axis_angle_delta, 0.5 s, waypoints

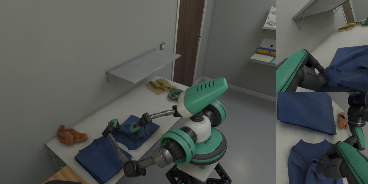R 468 105 91, 19 -30 -93, 66 75 -11, 0, tips 16 44 124, 17 60 125, 7 45 63, -10 43 56, -22 42 51. L 630 133 91, 12 -49 -86, -67 60 -43, 0, tips 15 -36 124, 17 -51 125, 6 -45 63, -10 -43 56, -22 -42 51. Base. Camera -317 886 1170, 59 -61 -53, -73 -68 -2

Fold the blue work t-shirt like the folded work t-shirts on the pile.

right position: -0.3 3.0 -4.1; rotation: -0.98 -0.17 -0.11 3.5; gripper: 0.1; thumb: 0.1 2.1 -0.9; index: 0.3 -2.0 -0.8; middle: 0.0 0.0 0.0; ring: 0.0 0.0 0.0; little: 0.1 -0.1 0.1
left position: -0.2 2.9 -4.2; rotation: -0.95 0.32 0.01 2.1; thumb: 0.2 -2.2 -0.8; index: 0.4 2.1 -1.0; middle: 0.0 0.1 0.0; ring: 0.0 0.1 0.0; little: 0.0 0.0 0.0
base: 0.0 0.0 0.0
